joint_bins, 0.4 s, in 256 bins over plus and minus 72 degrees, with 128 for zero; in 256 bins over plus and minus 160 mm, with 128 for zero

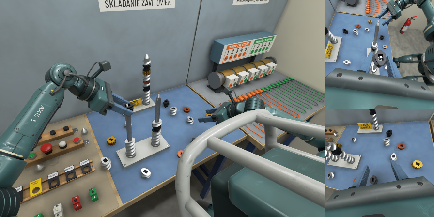R joints 139 88 -123 131 -97 55 25, 450 -292 145, 71 29 -64, 38 -93 0, 62. L joints 108 32 -80 73 -41 81 -49, 492 44 272, -13 -75 -65, -99 16 1, 39. Torso joints 209. Base. Camera 61 175 651, 65 -41 -64, -48 -87 7

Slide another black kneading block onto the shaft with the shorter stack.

128 128 128 128 129 128 128 143 116 135 122 143 124 114 121 0 126 128 128 128
